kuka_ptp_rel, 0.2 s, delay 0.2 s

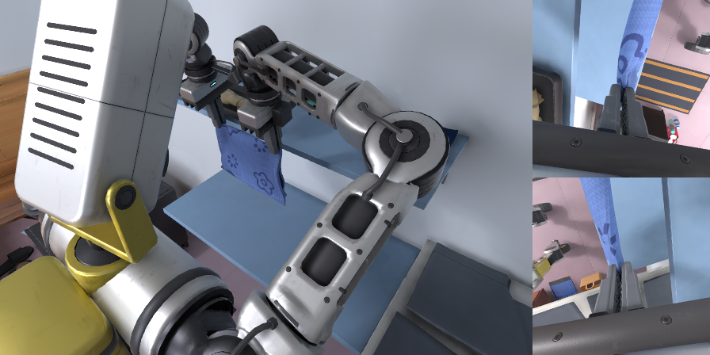R joints 123 10 -88 88 -70 97 -10, 403 22 507, 20 0 -98, 98 -1 20, 4. L joints 118 48 -82 107 106 -106 -28, 405 193 507, 21 0 -98, -98 1 -21, 4. Torso joints 483. Base. Camera -29 -334 873, 58 52 -63, 65 -76 -3

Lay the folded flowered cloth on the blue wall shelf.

R: PTP_REL {A1 -1.15, A2 -1.84, A3 -1.13, A4 -6.61, A5 -2.53, A6 -0.31, A7 -5.32}
R: GRIP(1.3)
L: PTP_REL {A1 -1.45, A2 -2.64, A3 -0.39, A4 -6.09, A5 -3.50, A6 1.16, A7 -4.55}
L: GRIP(1.4)
